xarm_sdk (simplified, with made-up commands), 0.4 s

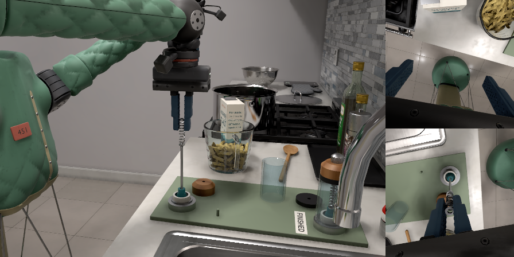R 665 -239 1110, 0 0 -100, -100 0 0, 12. L 622 160 1205, 0 0 -100, 0 -100 0, 110. Camera 804 -964 1311, -15 95 -28, 99 16 1
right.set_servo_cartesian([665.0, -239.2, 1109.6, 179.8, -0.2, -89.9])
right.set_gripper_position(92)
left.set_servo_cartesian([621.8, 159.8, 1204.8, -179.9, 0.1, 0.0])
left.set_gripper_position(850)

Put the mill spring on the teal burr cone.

right.set_servo_cartesian([664.6, -239.1, 1098.6, 179.9, -0.2, -89.9])
right.set_gripper_position(61)
left.set_servo_cartesian([621.2, 160.0, 1205.1, -179.9, 0.1, 0.0])
